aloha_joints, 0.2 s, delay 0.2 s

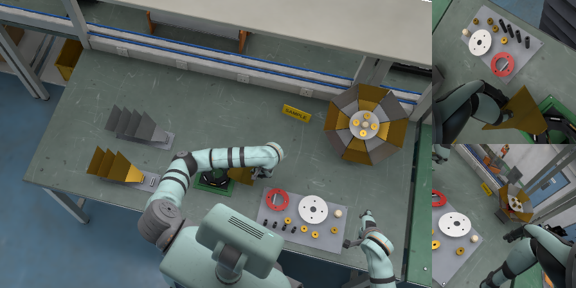R joints 7 54 -4 130 75 -94 52, 393 -295 202, 0 0 -100, 97 25 0, 81, tips 13 -10 103, 17 85 106, 3 88 105. L joints 49 26 -50 94 95 -131 33, 423 120 125, -11 65 -75, -25 71 66, 0, tips 12 -33 104, 20 -44 105, 5 -45 105. Torso joints 336. Base. Camera -157 -80 1718, 35 22 -91, 50 -87 -1
[0.863, 0.459, -0.866, 1.638, 1.652, -2.281, 0.573, 0.00, 0.012, -0.033, 0.104, 0.020, -0.044, 0.105, 0.005, -0.045, 0.105, 0.126, 0.949, -0.076, 2.277, 1.314, -1.646, 0.903, 1.00, 0.013, -0.010, 0.103, 0.017, 0.085, 0.106, 0.003, 0.088, 0.105, 0.336, 0.000, 0.000, 0.000]

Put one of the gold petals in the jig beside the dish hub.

[0.851, 0.461, -0.864, 1.637, 1.635, -2.269, 0.557, 0.00, 0.013, -0.040, 0.102, 0.019, -0.041, 0.104, 0.005, -0.041, 0.103, 0.128, 0.949, -0.077, 2.277, 1.313, -1.647, 0.905, 1.00, 0.012, -0.010, 0.103, 0.017, 0.088, 0.105, 0.003, 0.088, 0.105, 0.336, 0.000, 0.000, 0.000]
